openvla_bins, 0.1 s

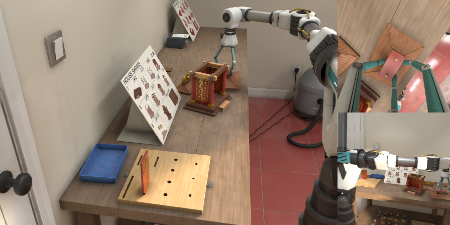R 312 -219 1773, 2 87 49, 98 8 -18, 52, tips 0 -34 202, 24 18 203, -27 18 202. Base. Camera 724, -2 -87 -49

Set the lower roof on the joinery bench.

128 130 129 128 128 128 53 128 128 128 128 128 128 128 128 128 128 128 128
